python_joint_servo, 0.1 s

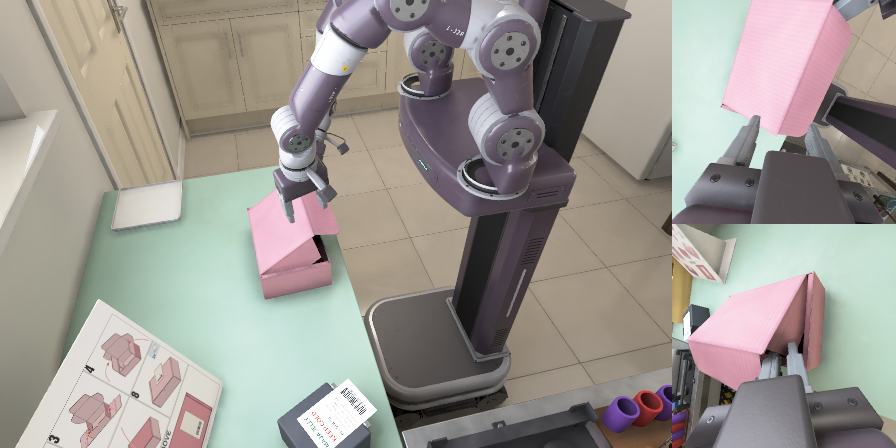R joints 11 6 86 79 105 41 -123, 405 -111 120, 42 57 -71, 29 -82 -48, 14. L joints -10 15 36 96 22 36 -83, 407 81 215, -5 -21 -98, -96 -26 11, 65. Torso joints 756. Base. Camera 469 799 833, -13 -72 -68, -98 20 -3
right.servo_j([0.191, 0.097, 1.493, 1.374, 1.838, 0.719, -2.140])
right.gripper.move(0.014)
left.servo_j([-0.168, 0.269, 0.633, 1.672, 0.380, 0.621, -1.448])
left.gripper.move(0.065)
torso.move(0.756)
base.move(0.000, 0.000, 0.000)

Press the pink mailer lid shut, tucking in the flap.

right.servo_j([0.194, 0.107, 1.486, 1.371, 1.826, 0.723, -2.130])
right.gripper.move(0.011)
left.servo_j([-0.292, 0.338, 0.588, 1.617, 0.175, 0.654, -1.338])
left.gripper.move(0.076)
